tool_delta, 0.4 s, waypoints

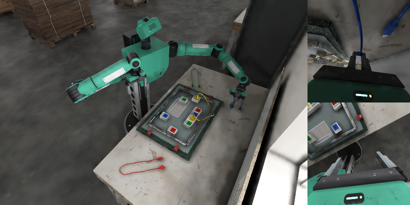R -130 754 858, 0 100 0, -79 0 -61, 110. L 579 1014 927, -42 69 -58, 80 -1 -60, 17. Base. Camera 1053, -2 72 69, 100 3 0

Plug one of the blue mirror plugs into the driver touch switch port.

R500500500500500500500 L464491488522515524483 B500501500
